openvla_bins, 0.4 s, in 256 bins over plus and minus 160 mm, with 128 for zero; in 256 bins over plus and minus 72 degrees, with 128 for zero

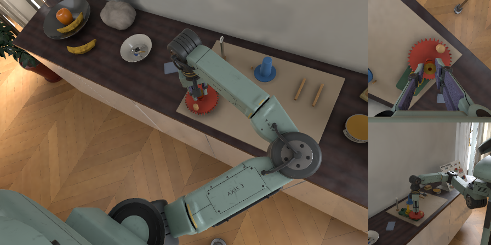R 54 -109 817, 21 34 92, -97 21 15, 25. Base. Camera 816, -21 -34 -92

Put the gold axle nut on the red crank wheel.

129 130 133 128 128 128 0 128 128 128
